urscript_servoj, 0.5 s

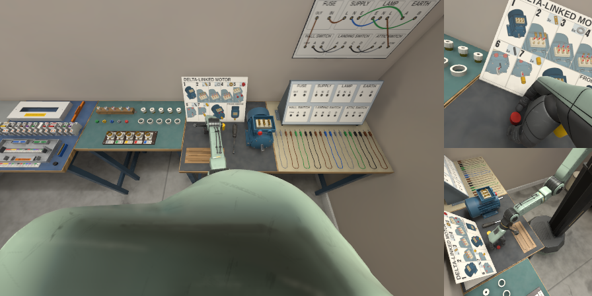R joints -25 24 60 6 -45 14, 668 326 21, -6 25 -97, 97 22 0, 21, tips 20 28 149, 20 84 150, 8 53 89, -13 49 79. Torso joints 752. Base. Camera 92 20 914, 46 15 -88, 31 -95 0
servoj([-0.4303, 0.4161, 1.0533, 0.1110, -0.7881, 0.2420])
rq_move(208)
set_thumb([0.020, 0.028, 0.149])
set_index([0.020, 0.084, 0.150])
set_middle([0.008, 0.053, 0.089])
set_ring([-0.013, 0.049, 0.079])
set_torso([0.752])
set_base([0.000, 0.000, 0.0000])

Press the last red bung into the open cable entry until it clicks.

rq_move(233)
set_thumb([0.019, 0.035, 0.149])
set_index([0.021, 0.074, 0.150])
set_base([0.000, 0.000, 0.0003])
